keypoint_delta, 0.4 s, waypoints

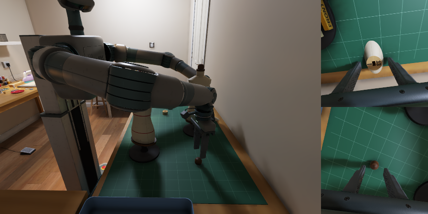R 166 460 567, 0 100 -1, -21 1 98, 54. L 347 503 988, 29 96 0, 0 0 100, 79. Base. Camera 528, -1 40 92, 100 2 0

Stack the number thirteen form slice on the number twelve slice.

R500500499 L501507500499500473499500527 B500500500
